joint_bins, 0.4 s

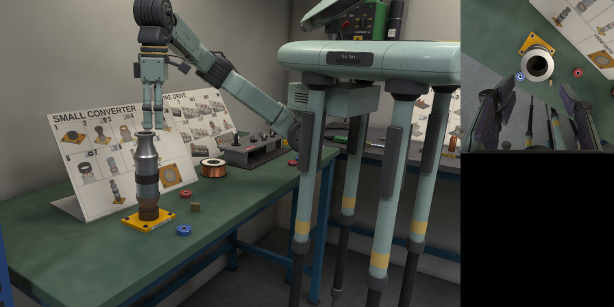R joints -41 123 -78 69 -62 111 -109, 297 526 272, 0 0 -100, 74 -68 0, 64. Torso joints 614. Base. Camera -463 1011 449, 69 -67 -28, -69 -72 3

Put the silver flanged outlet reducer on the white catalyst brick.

142 130 154 175 144 126 171 235 127 128 128 128
